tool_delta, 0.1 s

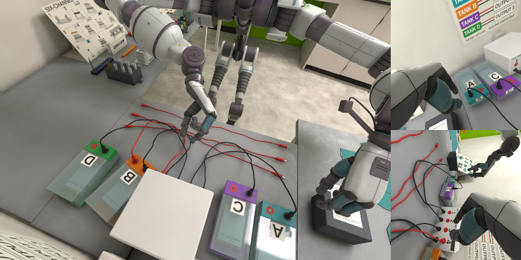R 1 490 366, -47 58 -66, 77 -9 -63, 8, tips 21 38 153, 23 79 155, 8 54 93. L 344 453 155, -14 99 0, 36 5 93, 5, tips 22 -39 153, 24 -77 155, 9 -54 92. Base. Camera 632, 3 78 62, 100 -4 0

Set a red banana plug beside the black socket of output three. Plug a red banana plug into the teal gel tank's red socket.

R489458492514499509501t500500500i500500500m500500500 L508521503500482502500t500500500i500500500m500500500 B500500500
